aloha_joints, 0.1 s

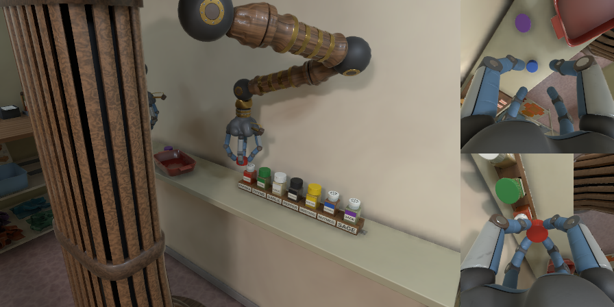R joints 34 79 -120 121 64 -72 -26, 469 -62 1013, -1 0 -100, -51 86 0, 41, tips 0 -30 178, 30 0 178, 0 30 178, -30 0 179. L joints -75 -55 81 115 54 -97 100, 441 560 1035, 1 0 -100, 0 -100 0, 75, tips 0 47 179, 47 0 179, 0 -47 179, -47 0 179. Torso joints 575. Base. Camera -485 -783 1531, 71 59 -39, 64 -77 1
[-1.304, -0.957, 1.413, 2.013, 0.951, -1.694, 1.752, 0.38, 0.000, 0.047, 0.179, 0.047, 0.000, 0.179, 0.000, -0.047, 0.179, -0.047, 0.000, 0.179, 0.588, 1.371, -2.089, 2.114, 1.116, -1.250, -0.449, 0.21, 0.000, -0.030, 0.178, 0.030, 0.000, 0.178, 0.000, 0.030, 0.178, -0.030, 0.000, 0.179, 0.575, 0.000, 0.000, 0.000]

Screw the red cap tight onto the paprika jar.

[-1.303, -0.957, 1.413, 2.013, 0.951, -1.694, 1.753, 0.38, 0.000, 0.047, 0.179, 0.047, 0.000, 0.179, 0.000, -0.047, 0.179, -0.047, 0.000, 0.179, 0.561, 1.434, -2.119, 2.092, 1.158, -1.181, -0.783, 0.13, 0.000, -0.018, 0.172, 0.009, 0.000, 0.169, 0.000, 0.012, 0.169, -0.009, 0.000, 0.168, 0.575, 0.000, 0.000, 0.000]
